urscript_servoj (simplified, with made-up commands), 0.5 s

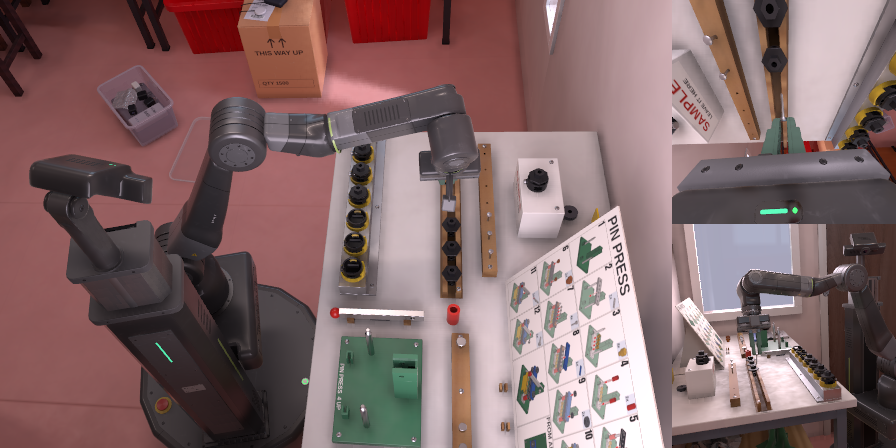R joints 95 38 42 23 97 97, 31 -602 109, 38 -8 -92, 16 99 -1, 9. Torso joints 177. Base. Camera -758 -384 1155, 57 1 -82, -13 -99 -11
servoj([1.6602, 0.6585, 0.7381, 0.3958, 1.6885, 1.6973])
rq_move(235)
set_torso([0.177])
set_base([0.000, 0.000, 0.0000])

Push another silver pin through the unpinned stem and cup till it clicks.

servoj([1.4457, 0.4535, 1.0630, -0.0120, 1.6134, 1.3275])
rq_move(254)
set_base([0.000, 0.000, -0.0005])
